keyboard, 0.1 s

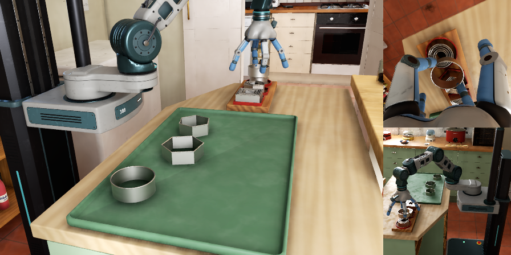R 234 281 1259, 0 100 0, 10 0 -100, 72, tips 0 -45 157, 98 0 156, 0 46 158, -97 0 156. Base. Camera 383, -1 38 93, 100 3 0

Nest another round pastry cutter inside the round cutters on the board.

> d2 f1 w9 q1 x14
